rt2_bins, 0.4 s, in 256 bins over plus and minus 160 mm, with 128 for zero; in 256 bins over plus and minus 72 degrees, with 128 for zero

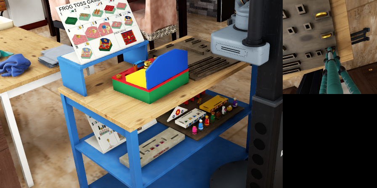R 371 -387 41, 0 1 -100, 41 -91 -1, 10. Base. Camera -753 1335 816, 68 -57 -46, -67 -74 -8

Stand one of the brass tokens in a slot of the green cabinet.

0 129 133 152 128 128 128 254 128 128 128
